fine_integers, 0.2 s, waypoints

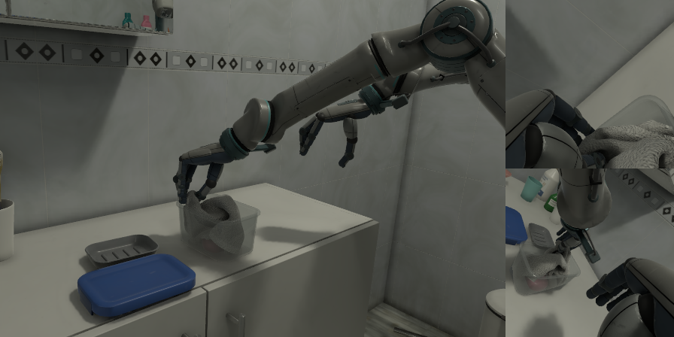R 523 107 995, 18 11 -98, 82 53 21, 70, tips 15 5 122, 21 90 123, 4 90 123, -13 91 120, -28 91 104. L 696 315 899, 11 27 -96, -97 -19 -16, 10, tips 16 -43 123, 21 -74 123, 4 -63 123, -13 -49 120, -28 -50 106. Camera 107 865 1167, 60 -76 -24, -77 -63 6
52253,10672,99461,14484,26552,2744,6990,1533,516,12228,2075,8983,12262,404,9030,12275,-1265,9052,11964,-2828,9082,10365,69611,31532,89881,-22195,17968,1261,1032,1556,-4299,12291,2074,-7376,12320,418,-6286,12325,-1291,-4928,11963,-2814,-5003,10620

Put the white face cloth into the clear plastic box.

52228,10674,99479,14482,26550,2742,6961,1538,476,12255,2069,9004,12282,410,9025,12257,-1261,9071,11962,-2822,9091,10335,68839,28440,89884,-21408,20568,465,0,1810,-6669,10995,2073,-5774,12034,415,-5480,12013,-1290,-6053,11961,-2714,-6201,10819
